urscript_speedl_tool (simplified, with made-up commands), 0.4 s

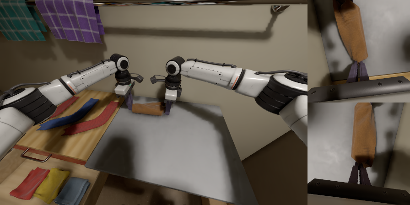R 76 420 390, -3 100 1, 19 0 98, 6. L -133 420 426, 3 100 0, -18 0 -98, 7. Base. Head 0 42. Camera 1196, 0 67 74, 100 0 0

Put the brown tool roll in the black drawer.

right: speedl(in_tool([0.003, -0.004, -0.021, 0.00, 0.00, 0.00]), a=5)
right: rq_move(246)
left: speedl(in_tool([0.003, 0.002, -0.020, -0.02, -0.01, 0.01]), a=5)
left: rq_move(242)
set_base([0.000, 0.000, 0.000])
set_head([0.00, 0.00])
